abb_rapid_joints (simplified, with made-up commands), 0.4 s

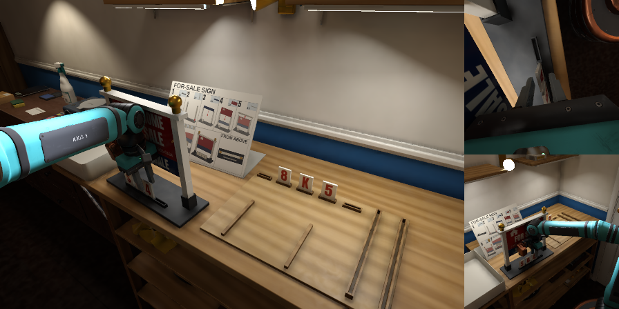R joints -26 -7 110 -2 73 -66, 548 226 80, 7 0 -100, -100 -4 -7, 30. Base. Camera 202 -448 600, 64 57 -52, 65 -76 -4
MoveAbsJ [-25.5,-6.6,109.8,-1.6,73.2,-66.4], v10, fine, tool0;
g_MoveTo 29.9;
Set_base [0.0,0.0,0.0];

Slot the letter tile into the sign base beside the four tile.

MoveAbsJ [-26.8,-13.1,111.6,-4.8,72.2,-64.5], v150, fine, tool0;
Set_base [0.0,-0.1,0.0];
